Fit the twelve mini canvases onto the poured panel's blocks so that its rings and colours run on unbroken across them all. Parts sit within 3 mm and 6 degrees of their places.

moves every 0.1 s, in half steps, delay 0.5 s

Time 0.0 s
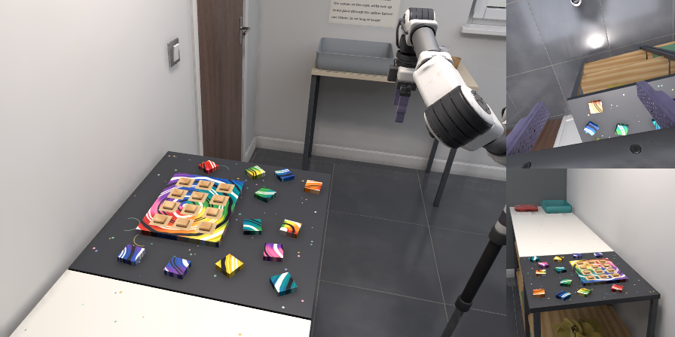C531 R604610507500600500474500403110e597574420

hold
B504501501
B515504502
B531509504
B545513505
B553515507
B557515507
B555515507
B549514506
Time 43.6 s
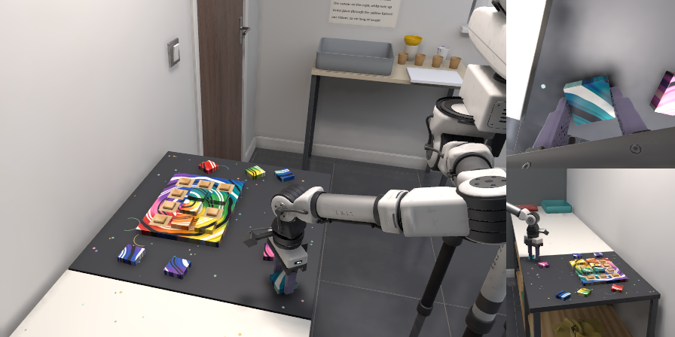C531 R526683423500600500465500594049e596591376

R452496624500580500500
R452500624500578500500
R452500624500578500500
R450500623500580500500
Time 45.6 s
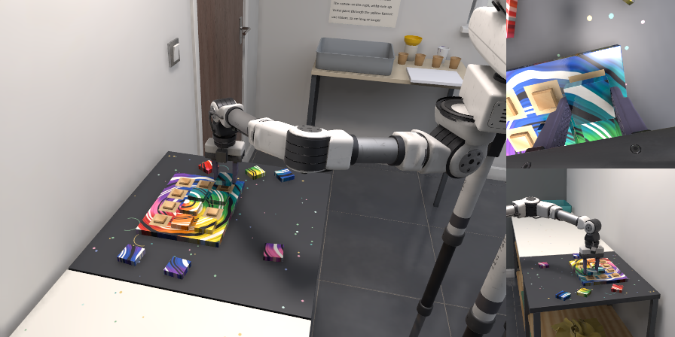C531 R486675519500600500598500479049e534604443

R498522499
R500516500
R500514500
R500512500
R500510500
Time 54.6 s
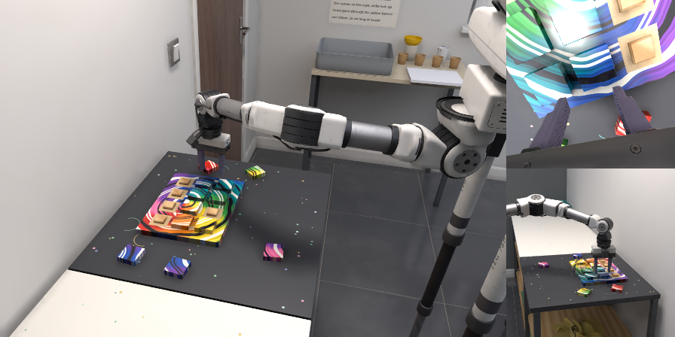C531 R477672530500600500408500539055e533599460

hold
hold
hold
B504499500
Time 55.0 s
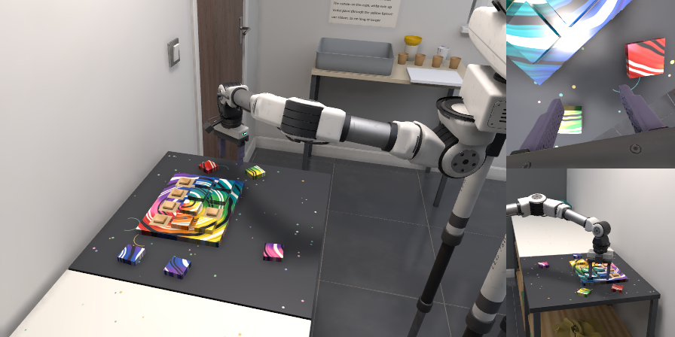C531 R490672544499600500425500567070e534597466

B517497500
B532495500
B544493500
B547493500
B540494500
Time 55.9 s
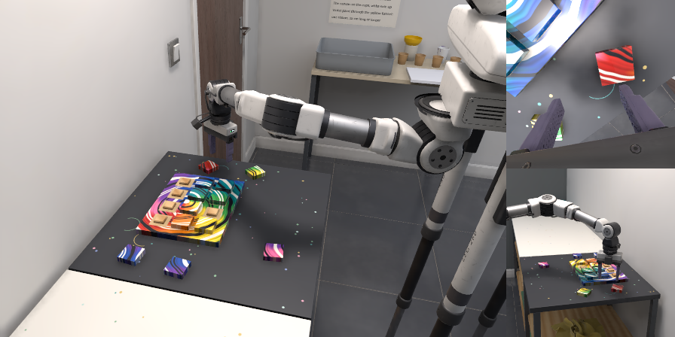C531 R478673551500600500428500569070e523598471

hold
hold
hold
hold
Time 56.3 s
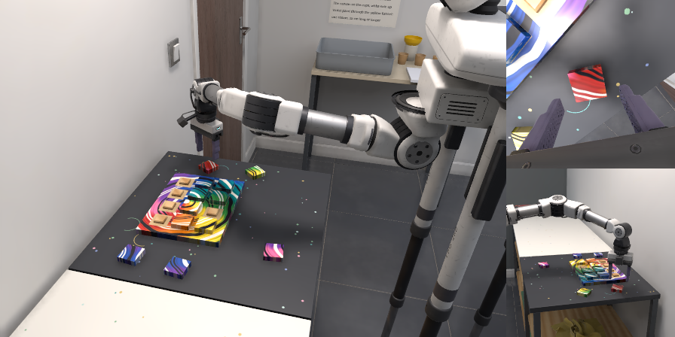C531 R470673555500600500428500569070e512598476

R496528498
R495556497500502500500
R496562498
R500548500
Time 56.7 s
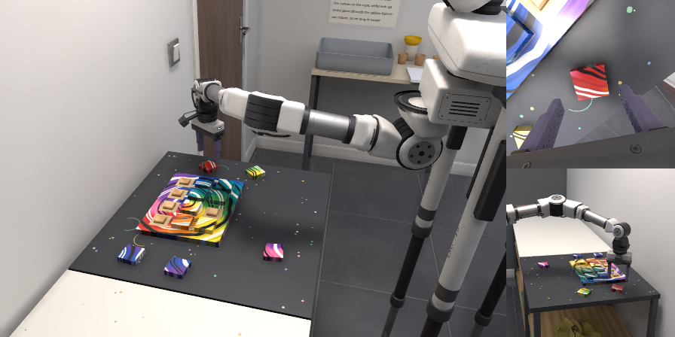C531 R471673554500600500428500569070e513598475

R500528500
R501516498500500500478
hold
R500502500
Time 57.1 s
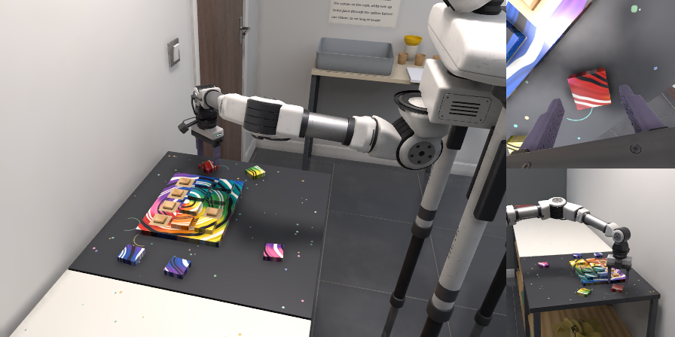C531 R470680554500600500428500570070e512601476

hold
hold
hold
R500498500
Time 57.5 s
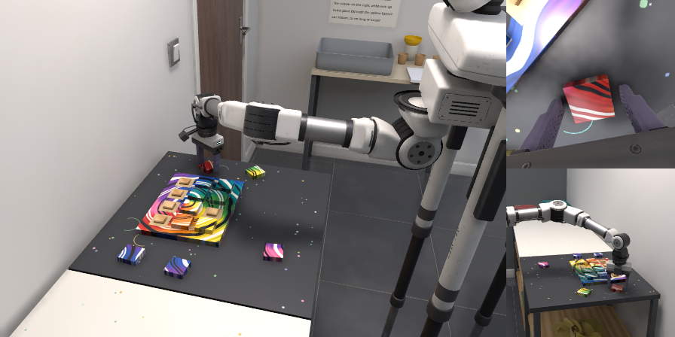C531 R470686554500600500428500570070e512605476

R500484500
R499468497500502500500
R494450486500514500500
R489440469500530500500
R477444441500558500500
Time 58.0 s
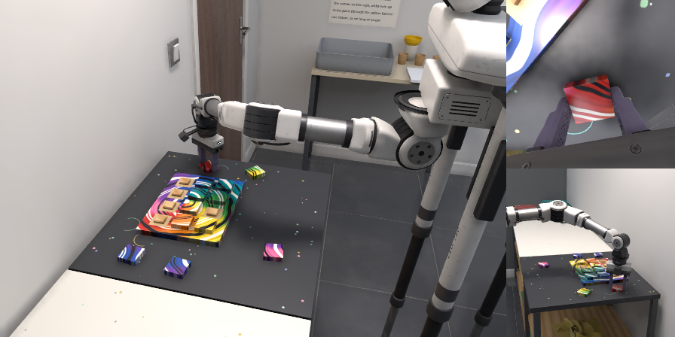C531 R470686554500600500428500570049e512605476

R469460412500584500500
R462476395500600500500
R460488389500608500500
R459496389502612501500
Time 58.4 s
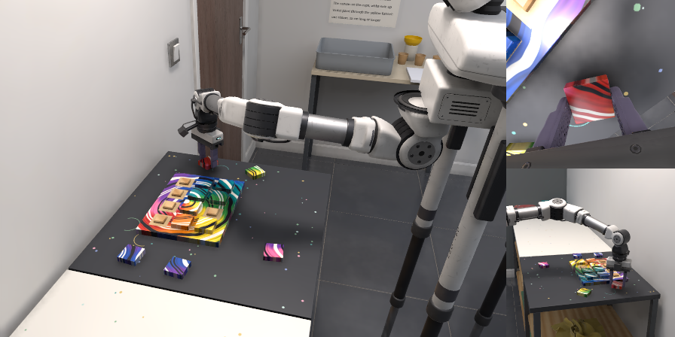C531 R470680553500600500431500573049e512602475

R459500387500612500500
R459502387500612500500
R459502387500612500500
R458502386500612500500
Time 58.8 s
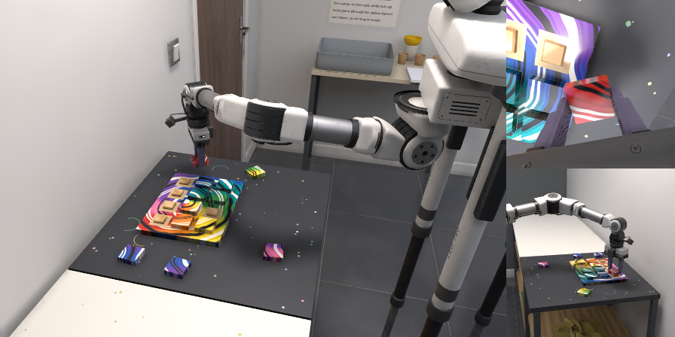C531 R464670536500600500479500598049e513597461

R459500389500612500500
R461506392500608500500
R465514403502598501500
R474520428500572500500
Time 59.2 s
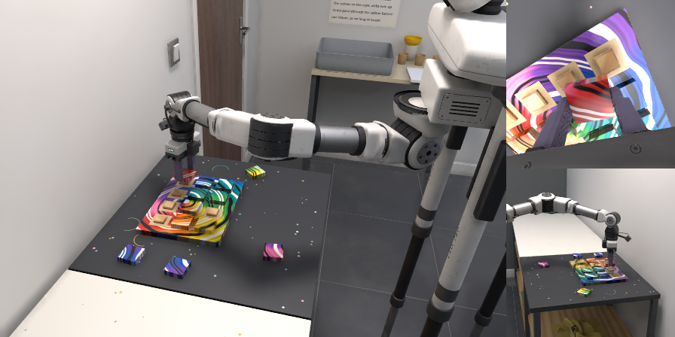C531 R455670512500600500557500582049e515600445

R483522455499546502500
R492522480499524502500
R498516495
R500508500
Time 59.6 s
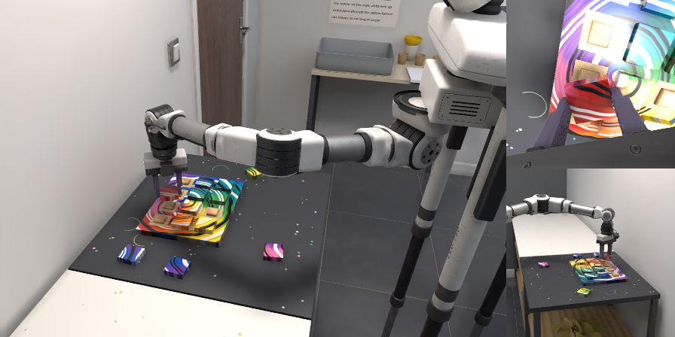C531 R447670489500600500599500517049e519603434

hold
hold
hold
R501508498
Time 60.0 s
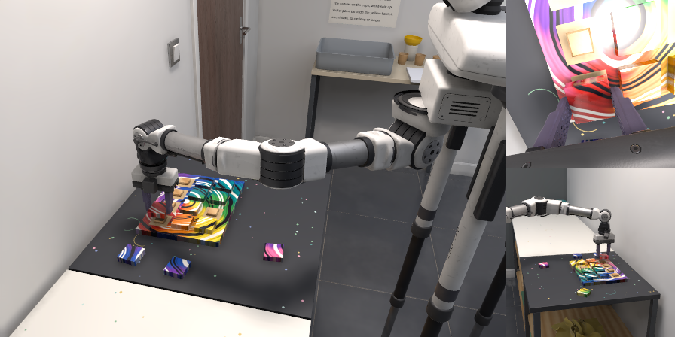C531 R443675478500600500598500478049e520606430

R502516496
R502518496
R500516500
R500514500
R500512500
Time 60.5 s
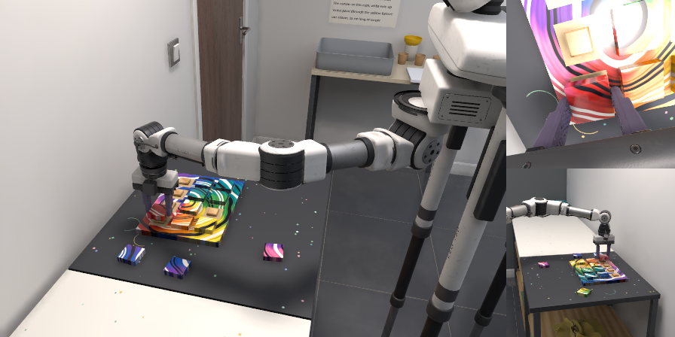C531 R443676478500600500598500478049e520607430

R500508500
R500506500500498500506
hold
hold
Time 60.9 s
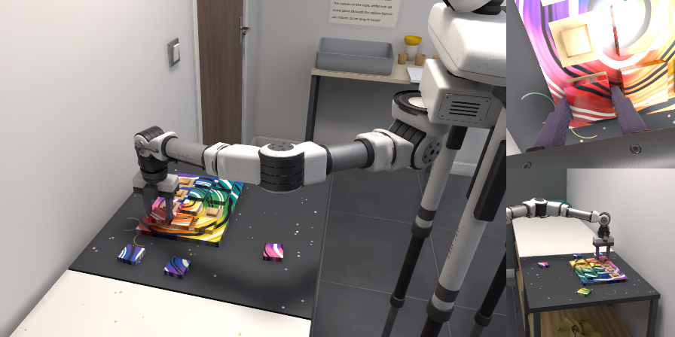C531 R443679477500600500598500478049e520608430

hold
R500498500
R500478500
R498460499
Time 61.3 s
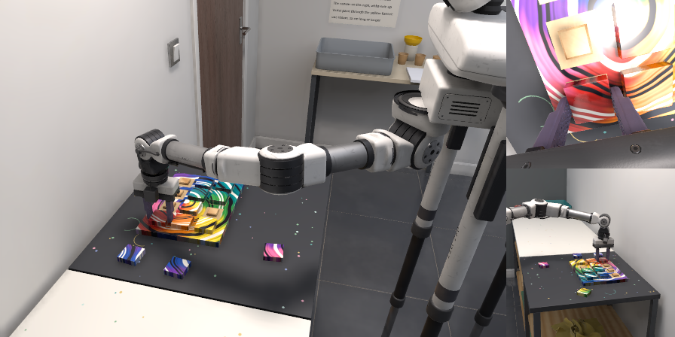C531 R443681477500600500598500479049e520609430

R494458486500502500500
R488470467500504500515
R474480433501504498500
R461488406501506498500
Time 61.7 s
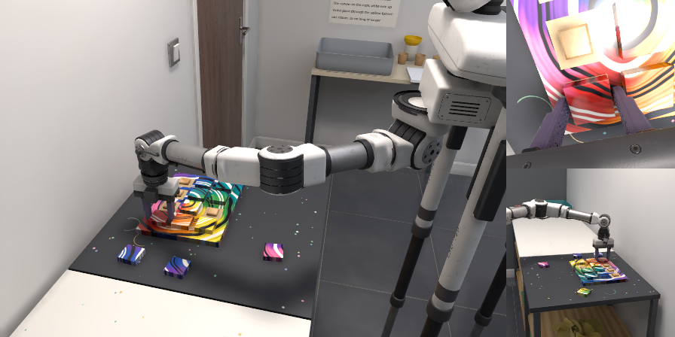C531 R443681477500600500598500479055e520609430

R458498390500508500500
R458508395499508502500
R467516420499506502500
R480520451500504500500
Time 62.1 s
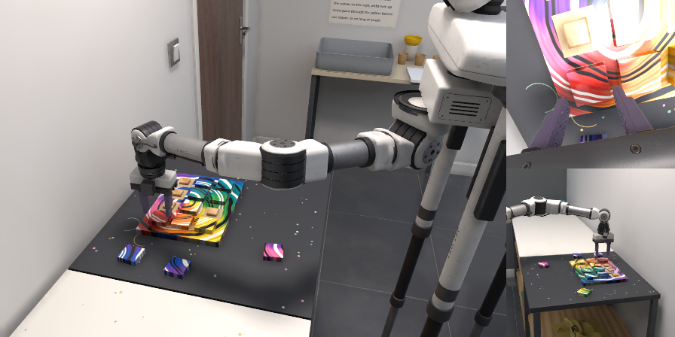C531 R442674474500600500597500478055e520606429

R491518478
R497514492
hold
hold
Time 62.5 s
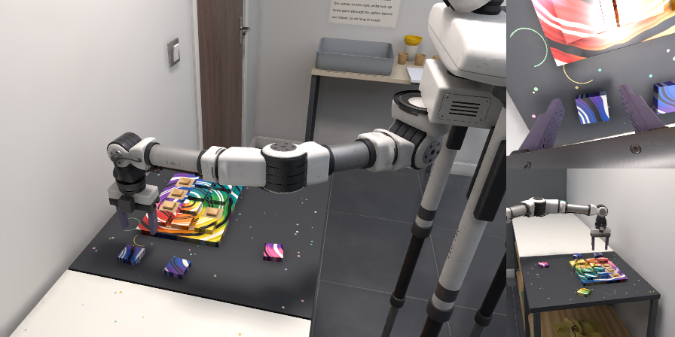C531 R434673452500600500596500473070e521608428

hold
R496512498500506500500
R495526497500510500500
R496538498
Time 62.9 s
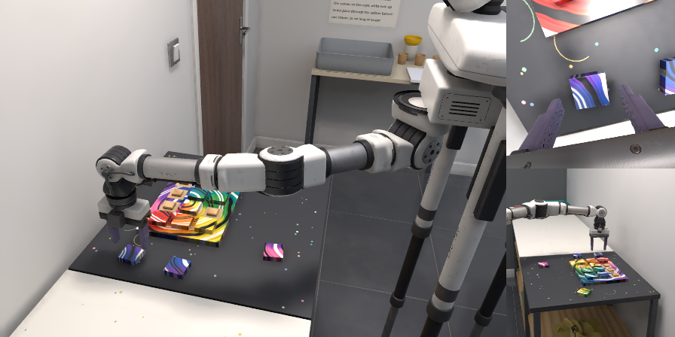C531 R431676446500600501596500471070e520610430

R498538499
R500530500
R500518500500500500478
R500506500
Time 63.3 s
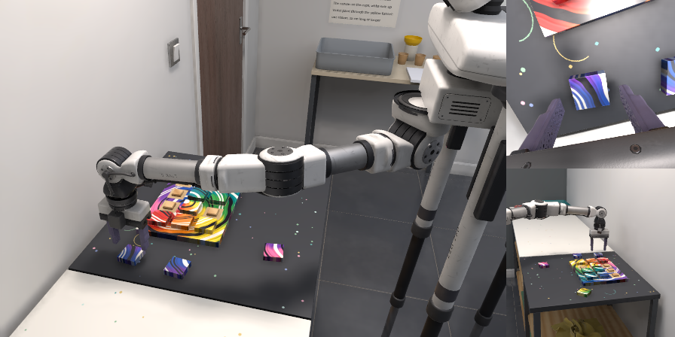C531 R431677446500600500595500470070e520611430

hold
hold
hold
hold
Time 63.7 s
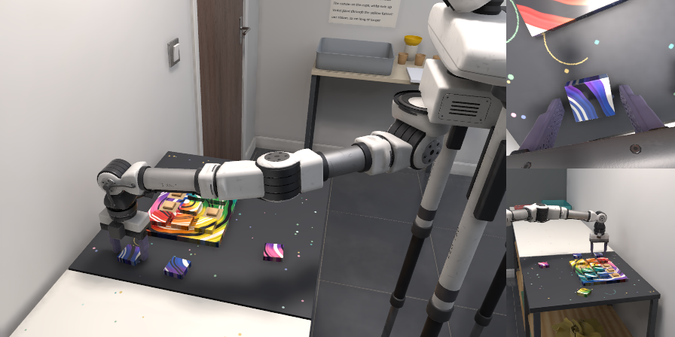C531 R430685445501600501594500467070e519615432

R500498500
R500484500
R501468503
R504448513500492500500
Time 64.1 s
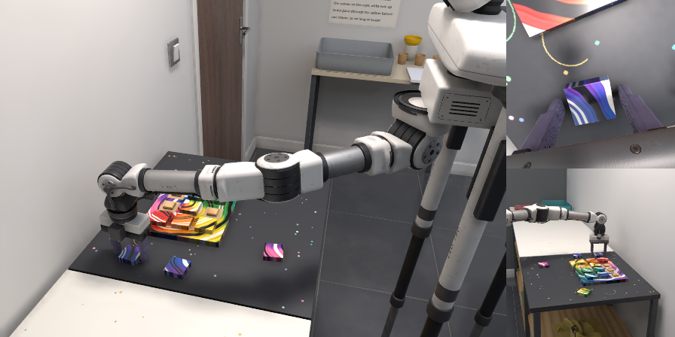C531 R430686445501600500594500467060e519615432

R510440532500480500500
R519444564500462500500
R527458591500446500500
R532476609498434499500
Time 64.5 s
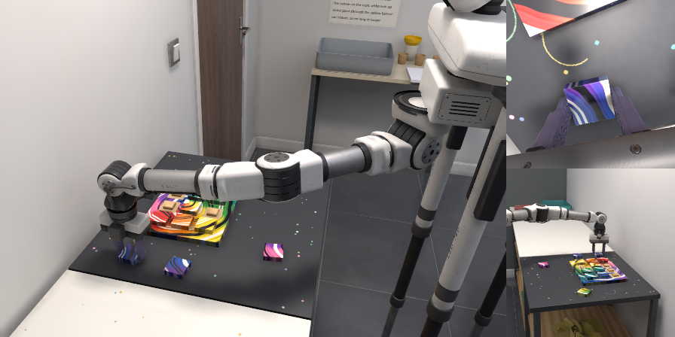C531 R430685445501600500594500467049e519615432

R534488617498428499500
R535496619500428500500
R537498620501428498500
R538500619501426498500
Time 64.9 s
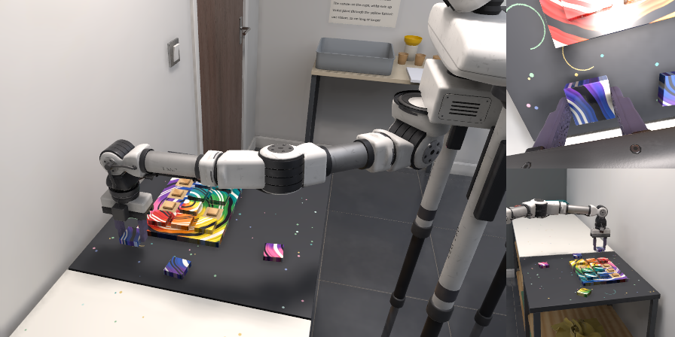C531 R433673452500600500598500481049e520608430

R535500619500426500500
R535500619500426500500
R535500619500426500500
R533506614500430500500
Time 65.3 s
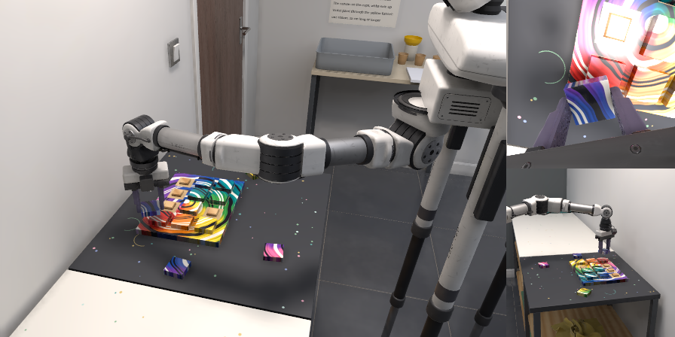C531 R439670476500600500595500530049e519604433

R532512604500438500500
R524520575501452498500
R515526546500470500500
R505524521502486501500
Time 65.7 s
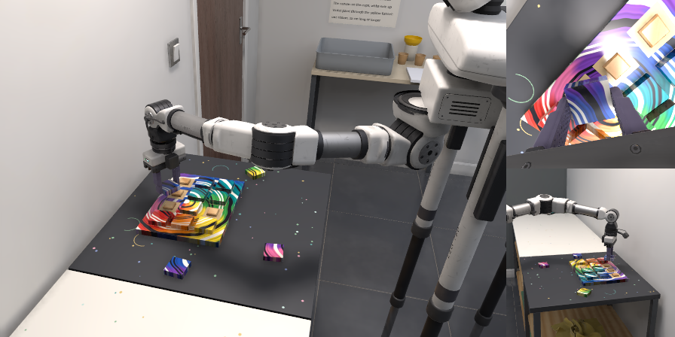C531 R447670502500600500566500575049e515602443

R503516508
R501508498
R499502497500500500500
R498500499
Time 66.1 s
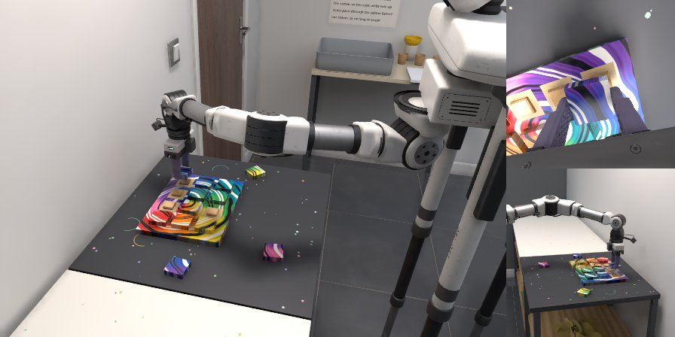C531 R453672523500600500528500596049e513602456

hold
R500502500
R500508500
R498516499
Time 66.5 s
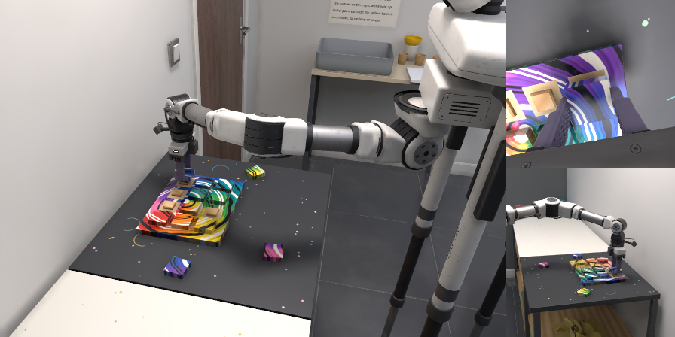C531 R454676526500600501522499598049e512604457

R498518499
R498516499
R500514500
R500512500
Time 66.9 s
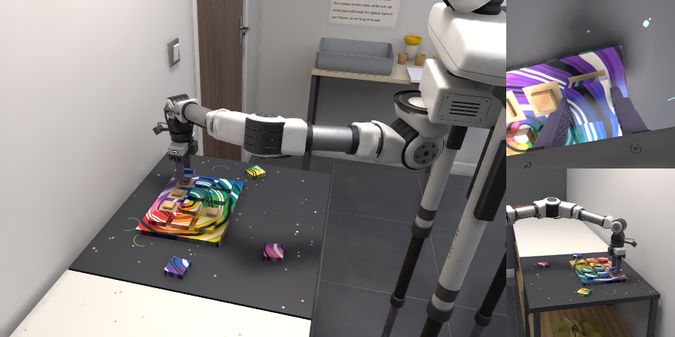C531 R454676526500600501522499598049e512604457

R501510498
R500506500500500500506
hold
R498502499
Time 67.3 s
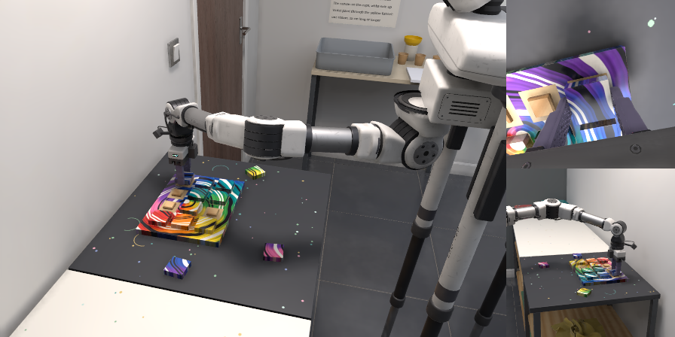C531 R454679525500600501522499598049e512605458

hold
R500496500
R502478501
R504460502
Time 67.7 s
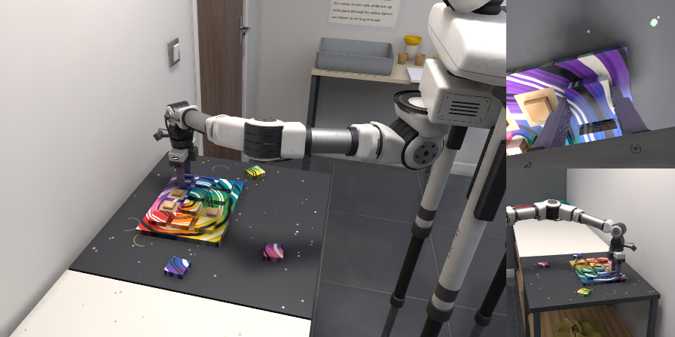C531 R454681526500600501522499598049e512606458

R515458506500504500500
R533468510498512499515
R565478522500524500500
R594484535500536500500
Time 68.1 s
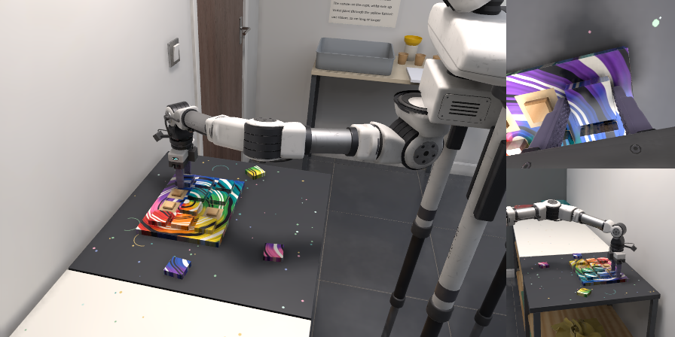C531 R454681525500600501522499598055e512606458

R614490541500544500500
R621494545500546500500
R624498544500546500500
R624500544500546500500
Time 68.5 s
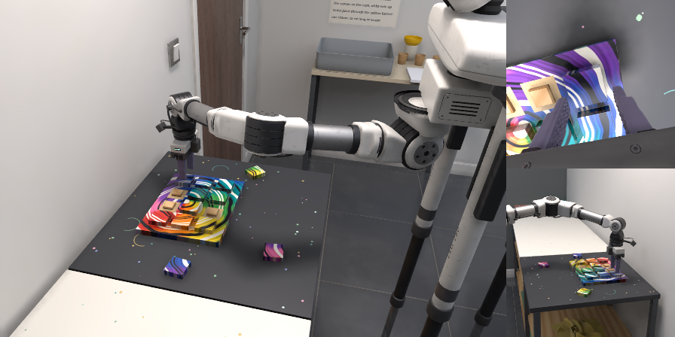C531 R457674527500600500525500597055e513602456

R619506544501544498500
R608510540499540497500
R579518530499530497500
R549522519500520500500
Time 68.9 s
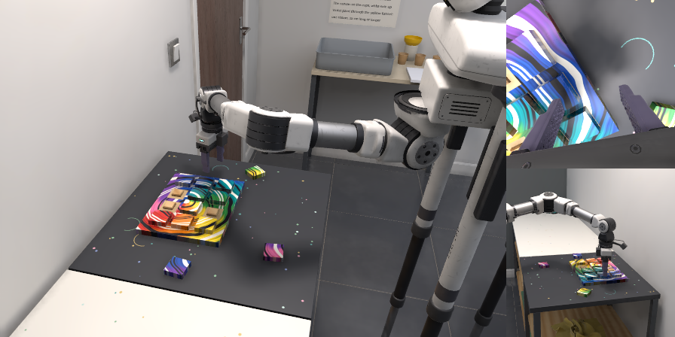C531 R479671535500600500552500585070e514597452

R523520507
R508514502
hold
hold
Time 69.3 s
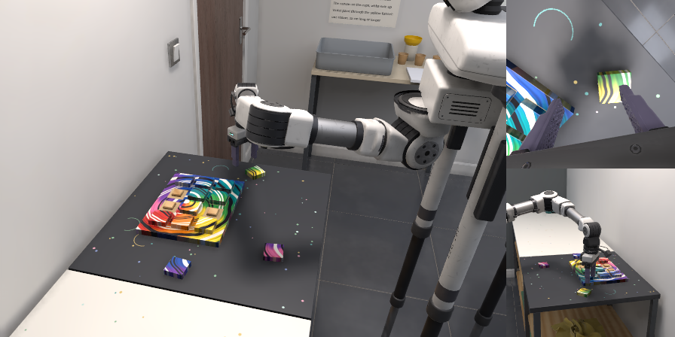C531 R504672544500600500576500564070e514596455

hold
R498514499
R496530498
R498540499
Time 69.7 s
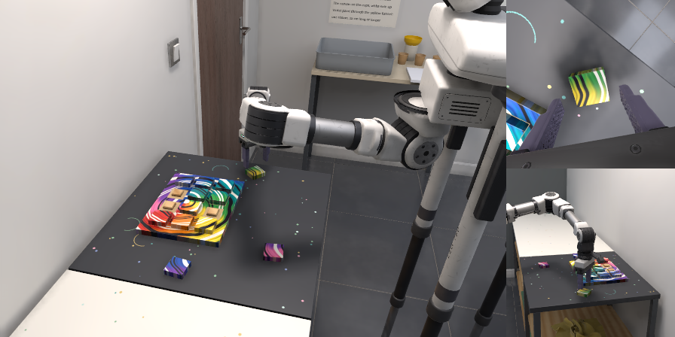C531 R511676546500600500582500557070e513597458

R498540499
R500530500
R500518500500500500478
hold
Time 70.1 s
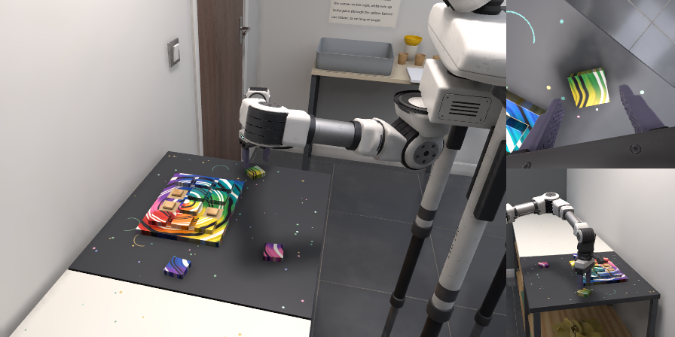C531 R511677546500600500582500557070e513598458

R500502500
hold
hold
hold
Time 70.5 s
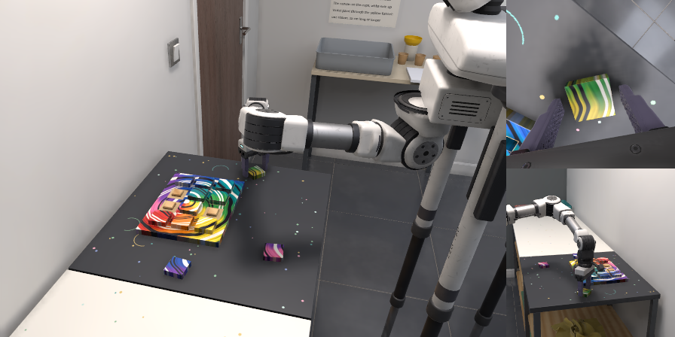C531 R510685546500600500582500558070e512602459

R500498500
R500484500
R499468497500502500500
R493450487500506500500
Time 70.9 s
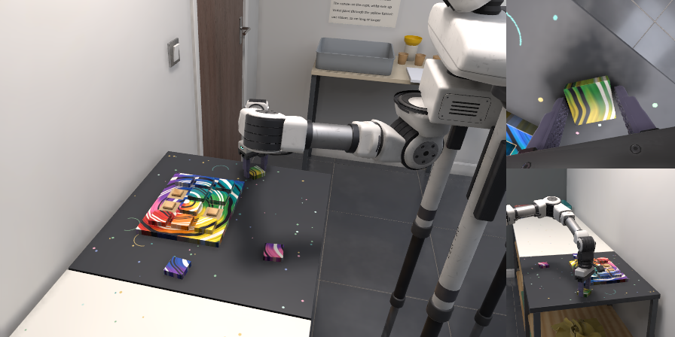C531 R510686546500600500582500557052e512602459

R485440472500512500500
R469444443500522500500
R456458419500532500500
R447476403500538500500
